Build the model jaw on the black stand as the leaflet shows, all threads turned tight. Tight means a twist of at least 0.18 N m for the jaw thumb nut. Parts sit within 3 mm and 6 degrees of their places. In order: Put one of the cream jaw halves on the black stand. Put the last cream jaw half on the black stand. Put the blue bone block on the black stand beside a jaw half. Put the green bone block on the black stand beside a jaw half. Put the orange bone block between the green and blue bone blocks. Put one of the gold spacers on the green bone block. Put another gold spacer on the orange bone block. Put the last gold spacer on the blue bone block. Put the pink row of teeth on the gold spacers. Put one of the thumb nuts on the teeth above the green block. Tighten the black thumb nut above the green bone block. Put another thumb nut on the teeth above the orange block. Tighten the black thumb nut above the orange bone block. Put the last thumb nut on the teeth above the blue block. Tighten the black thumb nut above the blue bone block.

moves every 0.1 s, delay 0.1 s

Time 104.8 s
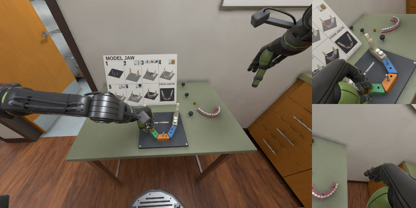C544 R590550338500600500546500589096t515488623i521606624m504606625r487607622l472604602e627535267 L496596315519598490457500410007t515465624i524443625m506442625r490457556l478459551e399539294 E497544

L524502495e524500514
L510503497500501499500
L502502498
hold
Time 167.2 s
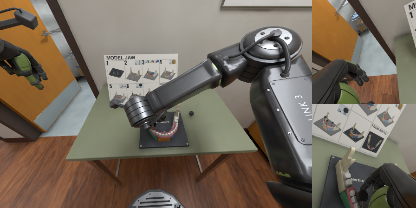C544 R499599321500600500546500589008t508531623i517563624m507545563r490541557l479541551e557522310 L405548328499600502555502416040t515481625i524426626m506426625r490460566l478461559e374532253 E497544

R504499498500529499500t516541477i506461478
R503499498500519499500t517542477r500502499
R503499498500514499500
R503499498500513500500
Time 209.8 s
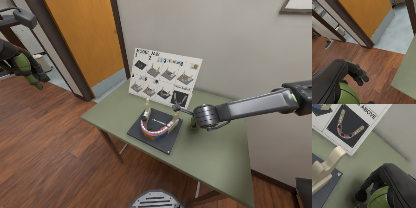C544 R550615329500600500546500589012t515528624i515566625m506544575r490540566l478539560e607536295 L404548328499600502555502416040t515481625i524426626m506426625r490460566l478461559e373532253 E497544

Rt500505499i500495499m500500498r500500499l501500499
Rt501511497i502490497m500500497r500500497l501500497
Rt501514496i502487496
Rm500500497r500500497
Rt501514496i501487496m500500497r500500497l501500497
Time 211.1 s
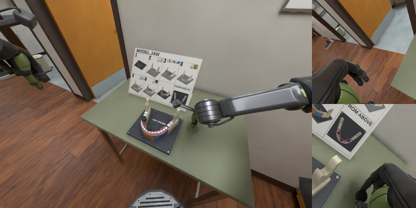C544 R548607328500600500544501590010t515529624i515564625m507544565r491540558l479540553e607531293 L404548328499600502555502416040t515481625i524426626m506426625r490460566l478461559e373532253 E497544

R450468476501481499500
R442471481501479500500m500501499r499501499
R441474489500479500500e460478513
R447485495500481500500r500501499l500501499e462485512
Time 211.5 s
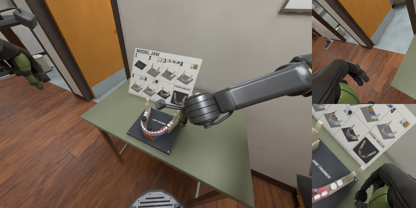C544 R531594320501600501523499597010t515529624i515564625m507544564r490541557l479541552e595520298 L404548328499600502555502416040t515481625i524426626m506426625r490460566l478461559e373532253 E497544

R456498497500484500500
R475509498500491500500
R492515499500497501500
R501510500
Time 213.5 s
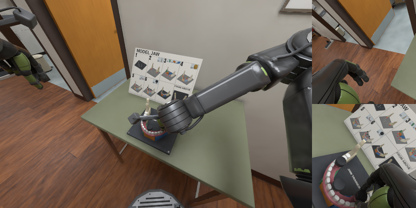C544 R509598318502600503496498600010t515529624i515565625m507545563r490542556l478542551e579521306 L404548328499600502555502416040t515481625i524426626m506426625r490460566l478461559e374532253 E497544

R501499499
hold
hold
hold
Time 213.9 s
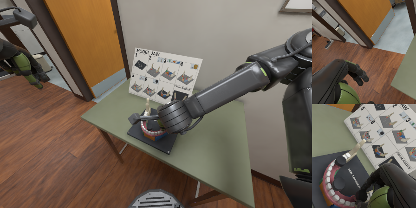C544 R509598319502600503496498600010t515530624i515565625m507545563r490542556l478542551e579521306 L404548328499600502555502416040t515481625i524426626m506426625r490460566l478461559e374532253 E497544

hold
hold
Rt501509498i502490498r500501500
Rt500503499i500497499r500501500
Rt500499500i500501500r500499500
Rt500498500i500502500r500499500
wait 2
R499499499
R492499499498500501500
R486499498497500502500
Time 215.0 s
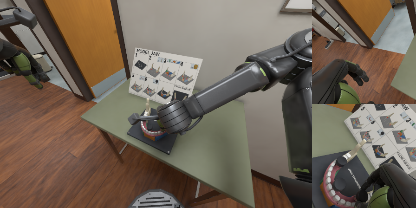C544 R509598318502600502496498600014t515527624i515567625m507545563r490542556l478542551e579521306 L404547328499600502555502416040t515481625i524426626m506426625r490460566l478461559e374532253 E497544

R491499492t500499500m500499503r500499502l500499502
R500499487m500499507r500499503l500499503
R511499491t500498500i500501500m500498507r500499507l501497504
R519499499m500500506l501498505
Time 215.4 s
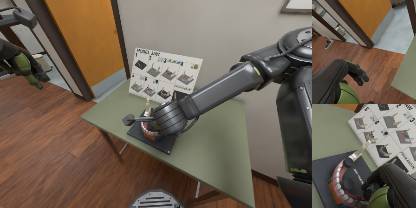C544 R506598315500600500496500600014t514527624i515568625m507544567r490541558l478541553e576521307 L404548328499600502555502416040t515481625i524426626m506426625r490460566l478461559e374532253 E497544

R525500500m499500504r500500505
R526500500r500500502l500500503
R516500512i499492499r500500502
R502499524i500494499m500500501r500500501
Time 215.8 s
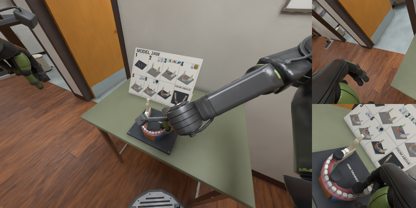C544 R514598316500600500496500600016t514526624i515570626m506543572r490540564l479539558e585522304 L405547328499600502555502416040t515481625i524426626m506426625r490460566l478461559e374532253 E497544

R489500517i500498500r500500501l500500501
R481500504m500500502r500500501
R478499500t503501501i500501500l500500501
R478499497t510503501e476495506
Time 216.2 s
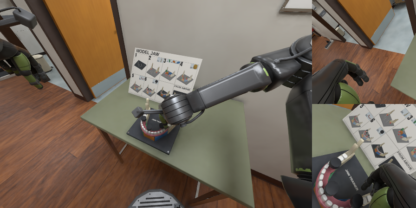C544 R509598322501600499495501600020t505520623i515568625m506543573r490540565l478539559e583523305 L404547328499600502555502416040t515481625i524426626m506426625r490460566l478461559e373532253 E497544

R486499485t514509501e481494503
R498499475t510511499
R512499482t502503499
R521499494t498500500
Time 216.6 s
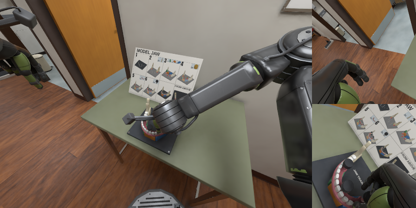C544 R506598315501600500495500600014t518527624i515569625m506543574r490540566l478539559e577521306 L404548328499600502555502416040t515481625i524426626m506426625r490460566l478461559e374532253 E497544

R524499498
R524500500i499495499
R515500513t499499500i500491499
R502499524i500493500
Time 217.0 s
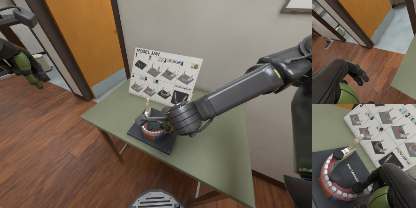C544 R514598316500600500496500600016t516526625i515570625m506543574r490540566l478539559e585522304 L405547328499600502555502416040t515481625i524426626m506426625r490460566l478461559e374532253 E497544

R489499517t499500500i500498500
R482500504i500501500
R478499499
R478499497t509504500
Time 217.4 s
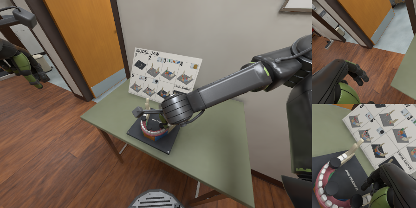C544 R511598322501600500496500600018t507522624i515567625m506543574r490540566l478539559e583523305 L404547328499600502555502416040t515481625i524426626m506426625r490460566l478461559e373532253 E497544

R486499485t513509500
R498500475t510512499e491494501
R511499482t502504499e504493496
R520499495t499500500e517498494
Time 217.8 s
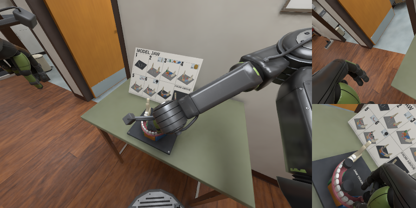C544 R506598315501600500495500600014t518527624i515568625m506543574r490540566l478539559e577522307 L404548328499600502555502416040t515481625i524426626m506426625r490460566l478461559e374532253 E497544

R524499498t497498500
R524500499i499495499
R515500512i499491499
R502499525
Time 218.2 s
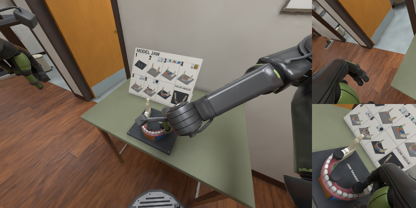C544 R514598316500600500496500600016t515526624i515570625m506543574r490540566l478539559e585522304 L405547328499600502555502416040t515481625i524426626m506426625r490460566l478461559e374532253 E497544

R490500517i500499500
R482500503
R478499499
R478499497t510503501
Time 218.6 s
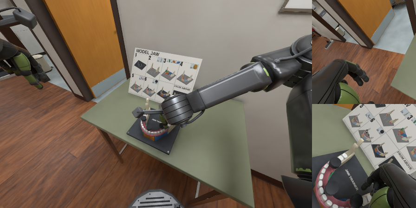C544 R511599322501600500496500600018t507523624i515568625m506543574r490540566l478539559e583523305 L404547328499600502555502416040t515481625i524426626m506426625r490460566l478461559e373532253 E497544

R486499485t513509500
R498500475t510511499
R511499482t502503500
R520498494t498500500
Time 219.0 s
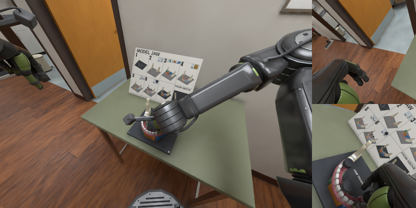C544 R506599315501600500495500600014t518527624i515568625m506543574r490540566l478539559e577522307 L404548328499600502555502416040t515481625i524426626m506426625r490460566l478461559e374532253 E497544

R524499498e522498492
R524500500t497499500
R515500513i499491499
R502499524
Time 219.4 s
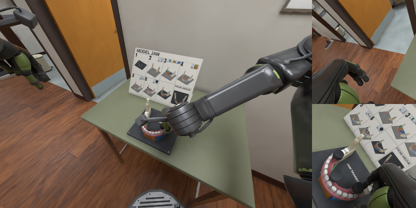C544 R514599316500600500496500600016t515526624i515570626m506543574r490540566l478539559e585522304 L405547328499600502555502416040t515481625i524426626m506426625r490460566l478461559e374532253 E497544

R490499517i500498500
R482500503i500501500
R478499499t503501500i500501500
R478499497t510503500
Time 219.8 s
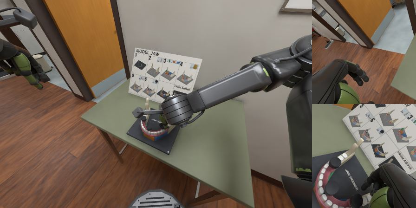C544 R510599322501600499496501600019t505521624i515568625m506543574r490540566l478539559e583523305 L404548328499600502555502416040t515481625i524426626m506426625r490460566l478461559e373532253 E497544

R486499485t514508500
R498500475t510511499
R511499482t502503500
R520498495t498500500e517497493
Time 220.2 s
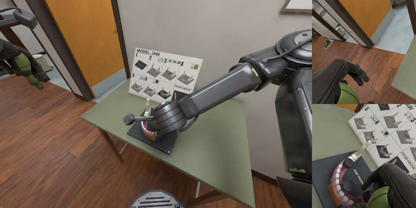C544 R506599315501600500495500600014t518526624i515568625m506543574r490540566l478539559e577522307 L404548328499600502555502416040t515481625i524426626m506426625r490460566l478461559e374532253 E497544

R524499498e522499492
R524500495t497499500i499495499e521499492
R515500495i500491499
R505499497i500492499
